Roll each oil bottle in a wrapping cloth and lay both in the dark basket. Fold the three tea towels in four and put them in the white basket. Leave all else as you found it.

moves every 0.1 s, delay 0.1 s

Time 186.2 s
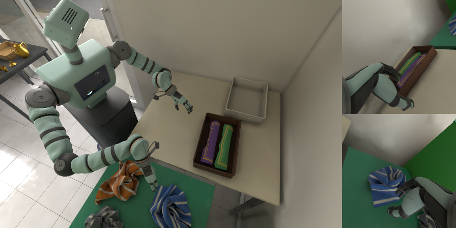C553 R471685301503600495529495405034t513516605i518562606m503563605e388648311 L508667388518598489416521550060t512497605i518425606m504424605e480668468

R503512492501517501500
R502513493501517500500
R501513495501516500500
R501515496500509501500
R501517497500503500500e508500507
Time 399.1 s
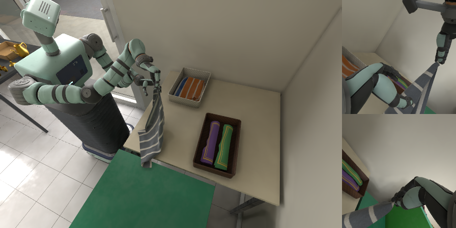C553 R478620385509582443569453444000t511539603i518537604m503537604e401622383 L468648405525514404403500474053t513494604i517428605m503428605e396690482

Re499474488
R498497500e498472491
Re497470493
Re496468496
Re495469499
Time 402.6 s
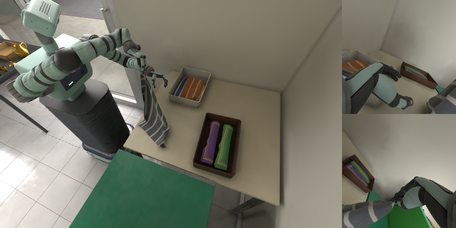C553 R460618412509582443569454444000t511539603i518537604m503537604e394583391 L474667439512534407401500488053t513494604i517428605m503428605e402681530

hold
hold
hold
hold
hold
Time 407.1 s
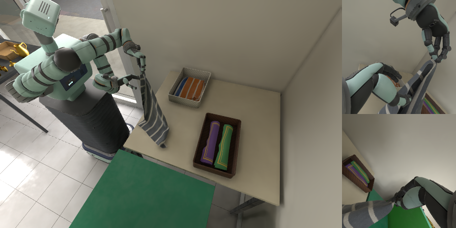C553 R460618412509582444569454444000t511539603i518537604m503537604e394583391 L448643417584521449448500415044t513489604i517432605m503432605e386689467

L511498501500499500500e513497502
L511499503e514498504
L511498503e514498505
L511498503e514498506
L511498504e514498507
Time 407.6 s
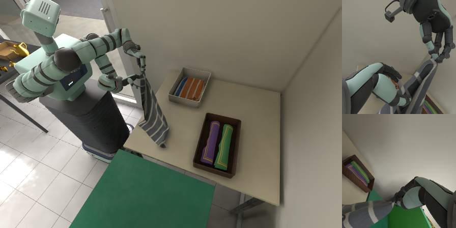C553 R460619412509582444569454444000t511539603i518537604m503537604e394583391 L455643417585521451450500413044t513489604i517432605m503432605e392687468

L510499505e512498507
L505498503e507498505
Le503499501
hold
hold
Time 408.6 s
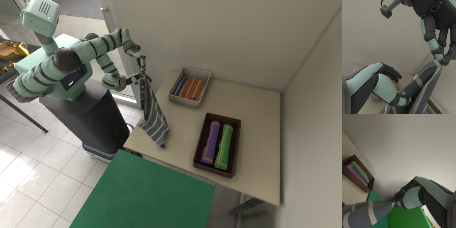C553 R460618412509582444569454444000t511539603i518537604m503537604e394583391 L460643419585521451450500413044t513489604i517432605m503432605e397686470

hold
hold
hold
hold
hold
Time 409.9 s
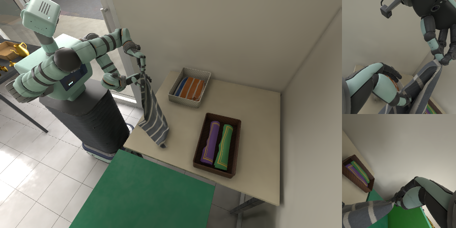C553 R460618412509582444569454444000t511539603i518537604m503537604e394583391 L460643419585521451450500413044t513489604i517432605m503432605e397686470

L498499498t500491500i500509500m500509500e505498501
L498499498t500488500i500512500m500512500e507498502
L498499498t500489500i500512500m500512500e506498502
L498499498t500490500i500510500m500510500
L497499498t500497500i500505500m500505500
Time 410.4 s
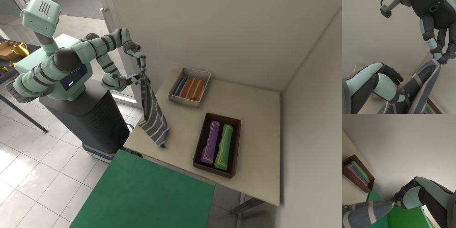C553 R460618412509582444569454444000t511539603i518537604m503537604e394583391 L459643418585521451450500413022t513478604i517444605m503443605e399686471

L497499498t500498500i500503500m500504500
L498500498m500501500
L498500498t500493498i500505498m500503499
L497500498t500499500i500501500m500501500
L497500498t500494498i500504499m500503499
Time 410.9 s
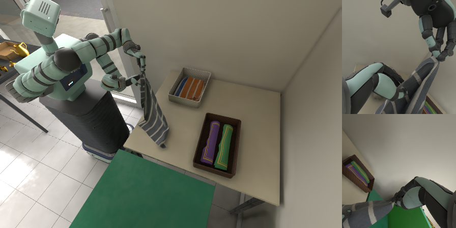C553 R460618412509582444569454444000t511539603i518537604m503537604e394583391 L459644417585521451450500413010t513473604i517450605m503450605e399686470

L497501497t501488496i500508497m501505498e505499502
L498504497t502484494i500511496m501506498
L498507498500501500500t501489496i500507497
L497512499500502500500t501493497i499506498
L497516499t500496499i499504499m499500500
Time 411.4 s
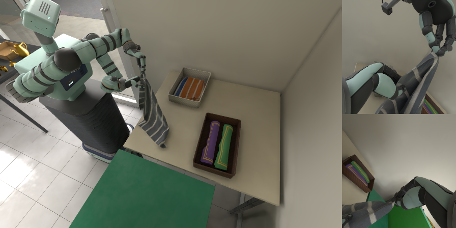C553 R460619412509582444569454444000t511539603i518537604m503537604e394583391 L458646416584521451449500414000t513465602i518455604m504455603e399686471

L497519498500501500500t499499500i499502500
L497520498500502500500t498501501i500502500m500499501
L497519498500502500500t497501501
L497518498501502501500i500501500
L497517498501503501500t499501500e491505507
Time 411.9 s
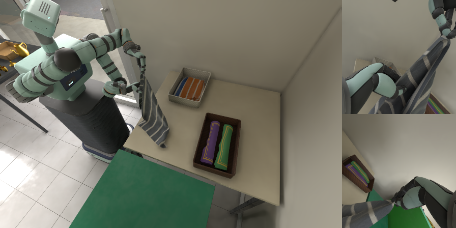C553 R460618412510582443569453444000t511539603i518536603m503538604e394583391 L457656415583520448447500415000t514467603i518455605m504455604e396689477

L497517497500503501500t499501500e488506506
L497517498500502501500e489505506
L497517498501502500500e491504506
L497510499t500501500i500499500
hold
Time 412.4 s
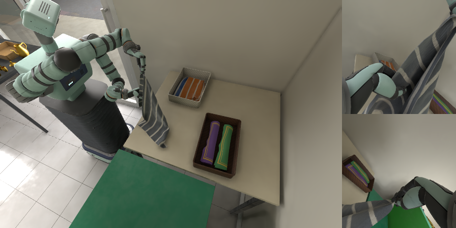C553 R460618412510582443569454444000t511539603i518536603m503538604e394583391 L456667414580522445443500418001t513468604i518455605m504454604e390692481

Lt500501501m500500501
hold
hold
hold
Ri495478485
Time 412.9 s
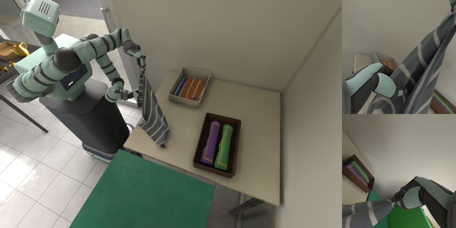C553 R460618412509582444569454444000t511539603i518536603m503538604e394583391 L455668414580522444443501418003t513470604i518454605m504454605e390692481

Li500501501
hold
Lt500499500i500501500m500501500
hold
Li500501500
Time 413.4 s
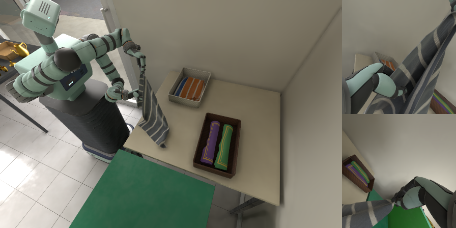C553 R460618412509582444569454444000t511539603i518536603m503538604e394583391 L455668414580522444443501418002t513469605i518455605m504455605e390692481

Li500501500
Lt500499500m500501500
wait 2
Li500501500
hold
Lt500499500m500501500
hold
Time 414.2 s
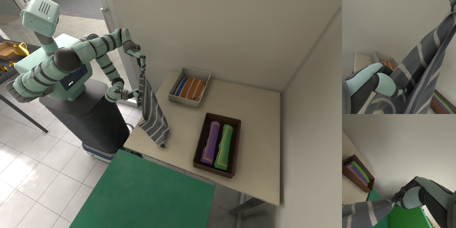C553 R460618412509582443569454444000t511539603i518536603m503538604e394583391 L455668414580522444443501418000t513468605i518456606m504456606e390692481

hold
Lt500498499
Lm500501499
Li500501499
hold
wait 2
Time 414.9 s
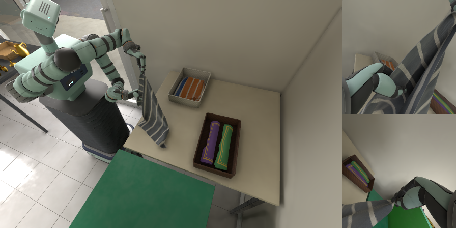C553 R460618412509582443569454444000t511539603i518536603m503538604e394583391 L455668414580522444443501418000t513468604i518456605m504457605e390692481

Li500502500
hold
hold
hold
hold
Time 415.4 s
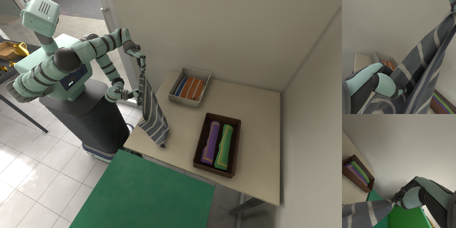C553 R460618412509582443569454444000t511539603i518536603m503538604e394583391 L455668414580522444443501418000t513468604i518456606m504457605e390692481

Lt500498500
hold
hold
hold
hold
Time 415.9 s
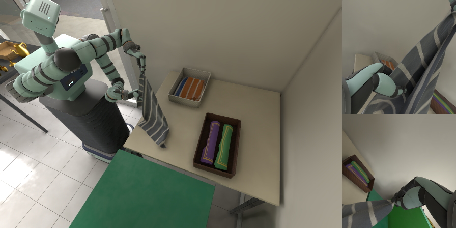C553 R460618412509582443569454444000t511539603i518536603m503538604e394583391 L455668414580522444443501418000t513468605i518456606m504457605e390692481

hold
L497503500499502500500
L495508501499505500500
L494509503500506499500
L493509503500505499500e496503515
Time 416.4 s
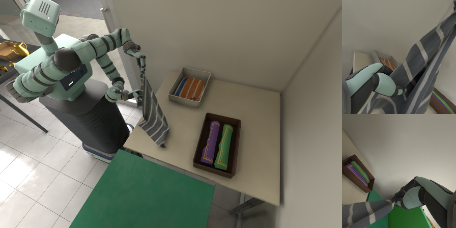C553 R460619412509582444569454444000t511539603i518536603m503538604e394583391 L454670414577522440439500421000t513468605i518456606m504457605e390693484

L493510502500505500500e494503513
L493510502500505500500e496503514
L493509502499505499500e497503514
L493509501499506499500e497502514
L493509501500506500500e496501514
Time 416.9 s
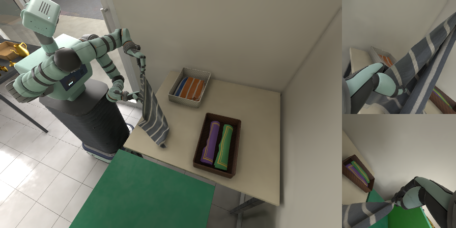C553 R460619412509582444569454444000t511539603i518536603m503538604e394583391 L451676415571520433432500427000t514468605i518456606m504457605e387695492

L493509502500505500500e496501513
L492509502499505499500e496501513
L492509501500505499500e496501512
L495505500
L498501500500501500500
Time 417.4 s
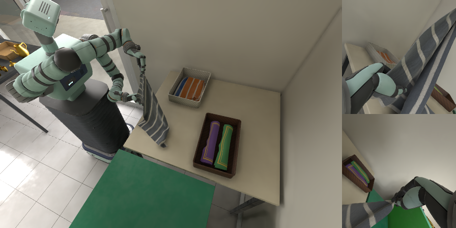C553 R460619412509582443569454444000t511539603i518536603m503538604e394583391 L447681416565520426425500434000t513468605i518456606m504457605e385695499

hold
hold
hold
hold
hold
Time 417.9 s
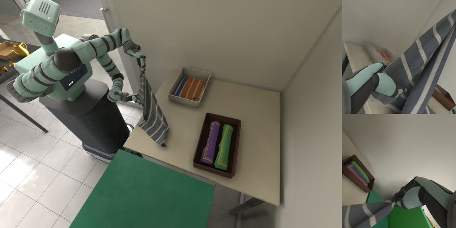C553 R460619412509582443569454444000t511539603i518536603m503538604e394583391 L447681416564519426425500434000t513468605i518456606m504457605e385695500

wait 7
Lt499499499i500501499
L500499500t499502500i500497500m499496501
Lt499506500i500492500m500491501
L500499500t499507500i500491500m500490500
L500500500
Lt500503500
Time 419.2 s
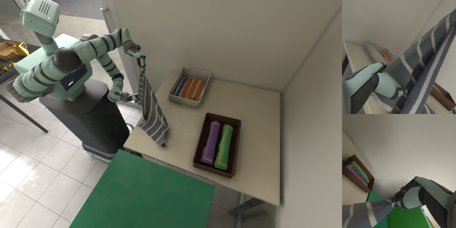C553 R460618412509582443569454444000t511539603i518536603m503538604e394583391 L448682416564519426425500434010t513472605i518450605m504450606e385695500

L499501499
L499502499500501500500m500499500e497501500
L499504500e495501501
L499505500e495501501
L499507500500501499500e495501501
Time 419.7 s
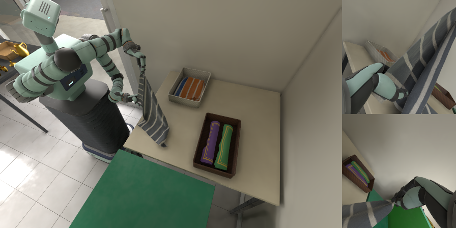C553 R460618412509582443569454444000t511539603i518536603m503538604e394583391 L448684416564519425424500435016t512475605i518446605m504446605e383696501

L499507500e495501502
L499503500
hold
hold
hold
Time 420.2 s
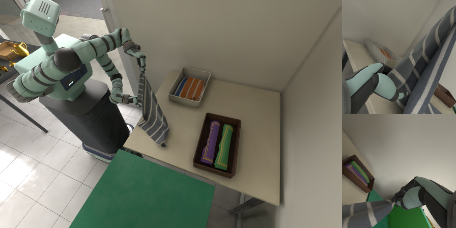C553 R460618412509582443569454444000t511539603i518536603m503538604e394583391 L448687416563519425423500436017t512475605i518446605m504446605e381696501

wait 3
L499499500
hold
L499499502500501500500
L499499504499504500500e501499510
L499499506499507499500e500499515
L499499507499507499500e500498517
L499499507499507499500e501497517
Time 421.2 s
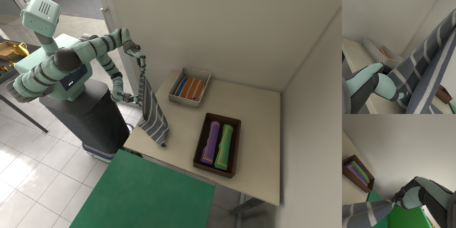C553 R460619412509582444569454444000t511539603i518536603m503538604e394583391 L448687418558518420419500441017t512475605i518446605m504446605e381696505

L499499507499507499500e501497517
L499500507499507499500e501497516
L499499507499507499500e502496516
L499499507499507499500e502496516
L499499507499506499500e501496515
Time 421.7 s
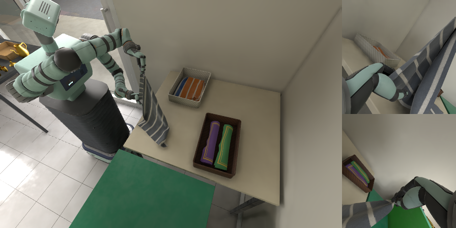C553 R460618412509582443569454444000t511539603i518536603m503538604e394583391 L447687421547516413412500453017t512475605i518446605m504446605e381694515

L498499505499505499500e501496511
hold
hold
hold
hold
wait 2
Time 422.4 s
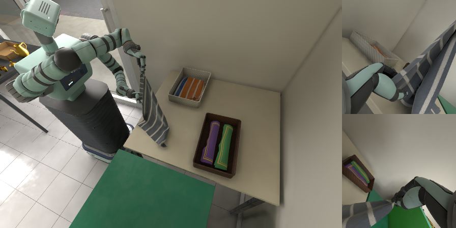C553 R460618412509582443569454444000t511539603i518536603m503538604e394583391 L447687423542514410409500458017t512475605i518446605m504446605e381693520

L498498501
L498497503e493501500
L497497504e490502500
L496497504e491502500
L497497504e492502500
L498497504e492501500
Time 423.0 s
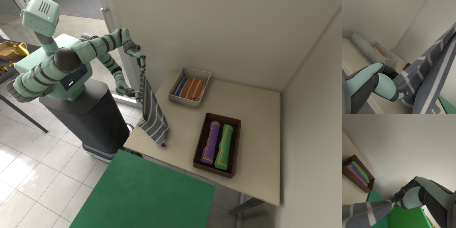C553 R460619412509582443569454444000t511539603i518536603m503538604e394583391 L446687425542514410409500458017t512475605i518446605m504446605e378693520

hold
hold
hold
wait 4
L498499500t500496500i500503500m500503500
Lt500494500i500505500m500505500
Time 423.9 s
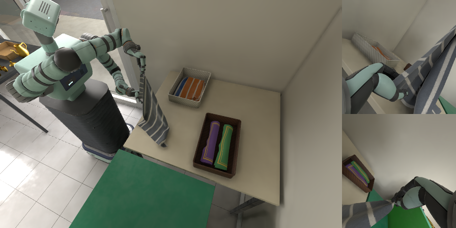C553 R460618412509582443569454444000t511539603i518536603m503538604e394583391 L446687426542514410409500458016t512475605i518447605m504446605e376693520

Lt500494500i500505500e495501497
L499498500t500494500i500505500m500505500
Lt500495500i500506500m500505500
Lt500495500i500506500m500505500
Lt500494500i500506499m500505500
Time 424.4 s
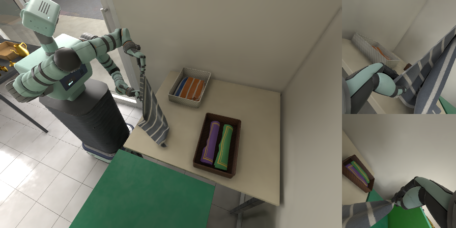C553 R460618412509582443569454444000t511539603i518536603m503538604e394583391 L446687426542514410409500458001t513467605i518454606m504453605e374694520

Lt500494500i500506499m500505500
Lt500493499i499507498m500505500
Lt500495499m500506499
Lt501486496i498508497m500505498
Lt502477492i498513495m500508496
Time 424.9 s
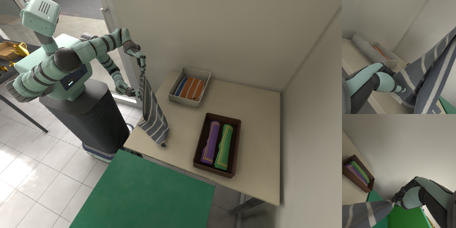C553 R460618412509582443569454444000t511539603i518536603m503538604e394583391 L446687426542514410409500458000t512467606i518457606m503458607e374694520

Lt504471488i498516492m501509494
Li498517492m501509495e497502498
L499499500
Le494502496
L499498500
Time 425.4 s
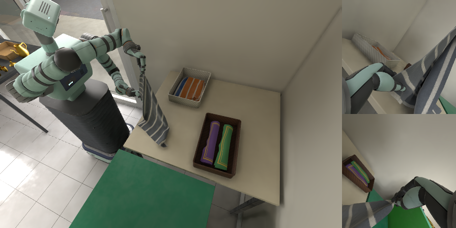C553 R460619412509582443569454444000t511539603i518536603m503538604e394583391 L446687426542514410409500458000t512464606i519457606m501459606e373694519

L499498501t503474489e493501496
Ri495478485 Le492502495
hold
hold
hold
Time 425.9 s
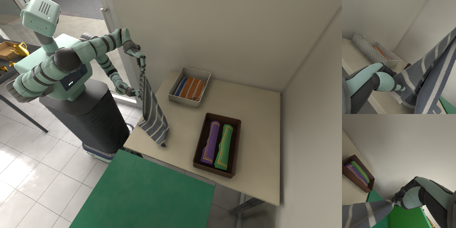C553 R460619412509582443569454444000t511539603i518536603m503538604e394583391 L446687427542514410409500458000t512464606i519457606m502459606e369695518

L499498501
R498497497500499499500 L502496506504500498500e501499503
R497496495500498498500 L506492511507501497500e503498507
R496495493501497497500e497493490 L507489512508501496500e509496511
R496495492501497497500e495490489 L507489512509500495500
R496495491501497498500 L507487512509500495500
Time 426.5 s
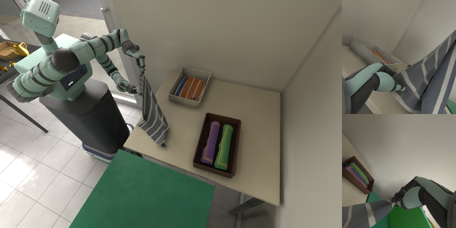C553 R459618410513582444569452446000t511539603i518536603m503538604e393581388 L448685431542520411409507459000t512464606i519457606m502459606e371694521

R496494491501497498500 L507485511509501496500
R495494490500498497500 L507484509509501496500
R495494489500498497500 L507483508509500496500
R495493489501497498500 L506483507508500496500
R495493489501497498500 L506481506509501495500e521491509
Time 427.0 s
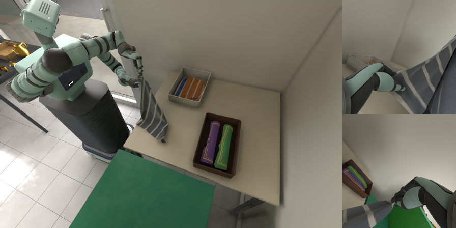C553 R458615405520581446569449449000t511539603i518536603m503538604e391577380 L453678437543532415410522462000t512464605i519457606m502459606e380690528

R495493487501497496500 L506480505510501495500e524489508
R495492486501496496500 L507478504510500495500e524489506
R494492485501495496500 L507476503510500494500e525489504
R493491484501495495500 L507474503511501495500
R493490483501495495500 L507471502511501495500
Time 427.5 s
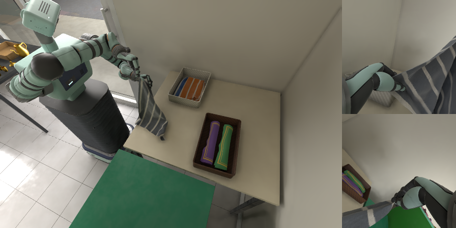C553 R456612399529581449570445454000t511539603i518536603m503538604e388576369 L457667440546542422412537469000t512464605i519457606m502459606e392684531

R493490483501495496500 L507470501511500494500
R493491482501495496500 L507470500511500494500e529486496
R494491482501496495500 L507469498511501495500e531484495
R494490483500496495500 L506469497511501495500e530484491
R493491483501495495500e492513473 L505468496510501495500e530484488
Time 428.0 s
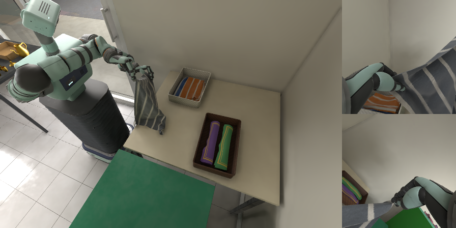C553 R454608390541578454569440459000t511539603i518536603m503538604e382576355 L462652441550553431416551479000t512464605i519457606m502459606e408677530

R493490482501495495500e491515472 L505466494510501494500e531482485
R493491481501495496500 L506465493511500494500e530480483
R493491483501495496500 L506464493511500495500e529478482
R493491484501495495500 L504465493511501495500e527477482
R494491485501495495500 L504468493511501495500e525477483
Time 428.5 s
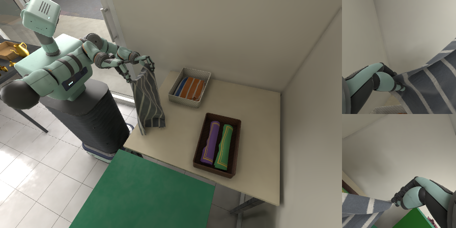C553 R451603380552575459567435465000t511540603i518536603m503538604e375581341 L466635438555561442422562491000t512464605i519457606m502459606e424667522

R495493487501496496500 L504469493510501495500e523476485
R495493489500496496500 L504471493509501495500
R496494490500497497500 L504473494508500496500
R496494490501498498500 L503474494507500496500
R496494491501498498500 L502474494507501496500
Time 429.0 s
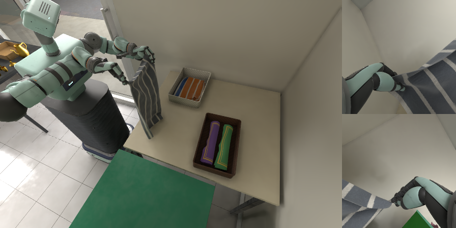C553 R449600373560571464565430470000t511540603i518536603m503538604e367584333 L469619434560566453428569505000t511464605i519458606m501459606e435654513

R496494492500498498500 L502475494507501496500
R496495492500498498500 L502476494507500496500
R496495493501497498500i496479486 L502477494507500496500e509478491
R496495493501497497500 L502478493507501496500e508478492
R497496494500498497500 L501479494507501497500e507480492
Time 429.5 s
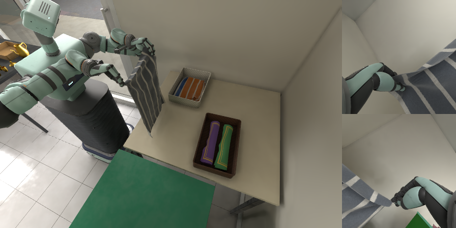C553 R448597369564570468564428472000t511540603i518536603m503538604e362585328 L472607431564567462433573515000t511464605i519458606m501459606e442643506

R497496495500498498500 L500480494507500497500
R497496497500498498500 L501481494507500496500
R498497497501498498500 L500483494506501496500
L499489497
L499496500501500499500
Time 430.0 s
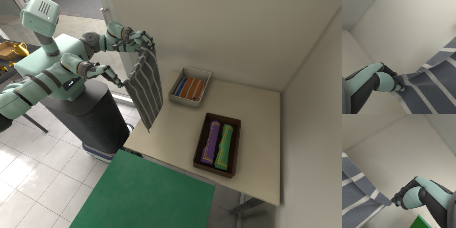C553 R447596366568567471562426474000t511540603i518536603m503538604e357587325 L473597428568567470438574525000t511464605i519458606m501459606e445633501

L499498501
hold
hold
hold
hold
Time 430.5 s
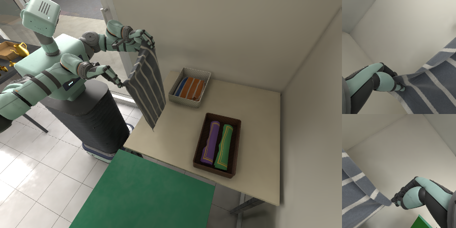C553 R447596366568567471562426474000t511540603i518536603m503538604e357587325 L473596427569567471439574526000t511464605i519458606m501459606e445632500

hold
hold
hold
hold
hold
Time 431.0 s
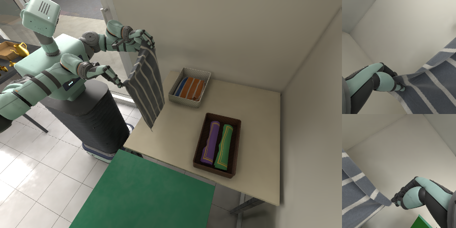C553 R447596366568567471562426474000t511540603i518536603m503538604e357587325 L473596427569567471439574526000t511464605i519458606m501459606e445632500

hold
hold
hold
hold
hold
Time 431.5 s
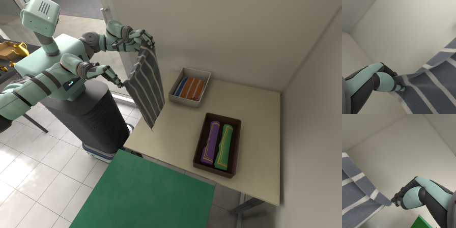C553 R447596366568567471562426474000t511540603i518535603m503538604e357587325 L473596427569567471439574526000t511464605i519458606m501459606e445632500

hold
hold
hold
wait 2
R497500501 L497503501500500501500
R495502502500500501500 L495506502501500501500
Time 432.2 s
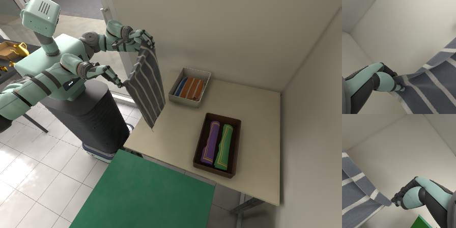C553 R447596366568567471562426474000t511540603i518535603m503538604e357587325 L473596427568567471438574526000t511464605i519458606m501459606e445632500

R495503502501500502500 L495507503501500501500
R495503502 L495508503501500502500
R495503502500500501500 L495508502
R495503502500500502500 L495507502500500501500
R495502502 L496507503501500501500
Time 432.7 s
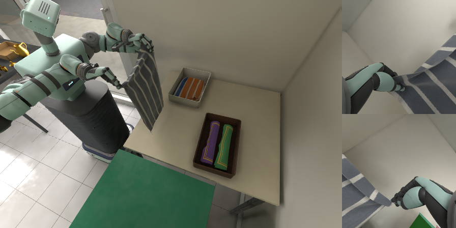C553 R445599367567569472564428473000t511540603i518535603m503538604e357587324 L471601428567569472437572527000t511464605i519458606m501459606e444635501

R495502502501500501500 L495507503501500502500
R495502502501500501500 L495507502
R495503502501500501500 L495508502501500501500
R495503502501500502500 L495508502501500501500
R495502502 L495506502500500502500
